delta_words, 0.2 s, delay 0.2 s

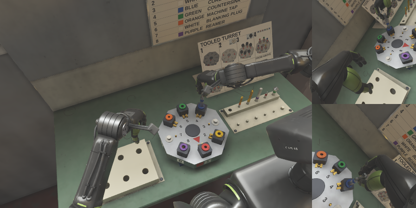R 136 715 625, -5 100 7, -57 -8 82, 8, tips 16 34 125, 25 56 126, 7 57 125, -10 42 56, -22 42 52. L -122 653 405, 0 100 0, -18 0 -98, 58, tips 15 -10 125, 24 -83 126, 6 -83 125, -10 -40 66, -21 -40 59. Base. Camera 929, -7 78 63, 100 10 0

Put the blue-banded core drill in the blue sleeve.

R down 13 close 8t501509498i499496499m500495498r500500500l500500500 L right 0 close 1t500500500i500499500m500499500r500500500l500500499 B500500500
